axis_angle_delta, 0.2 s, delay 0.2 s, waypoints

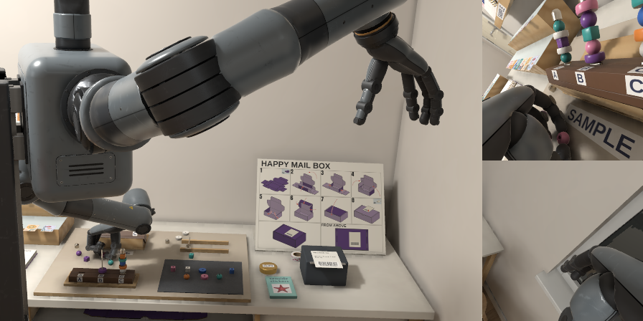R 497 -347 607, 0 0 -100, 100 0 0, 96, tips 17 -13 122, 29 106 123, 6 107 125, -18 107 121. L 175 480 13, -17 -9 -98, 66 -75 -5, 5, tips 17 -30 108, 25 -59 109, 6 -44 75, -13 -41 66. Base. Camera -92 -1062 782, 40 87 -28, 91 -40 5

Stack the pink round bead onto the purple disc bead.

right position: 0.1 0.1 0.0; thumb: 0.0 0.0 0.0
left position: -0.1 -0.1 0.2; rotation: -0.95 0.27 -0.15 0.2; gripper: 0.0; thumb: 0.1 -0.4 -0.2; index: 0.0 0.5 -0.3; middle: 0.0 0.0 -0.3; ring: 0.0 0.0 -0.3
base: 0.0 0.0 0.0
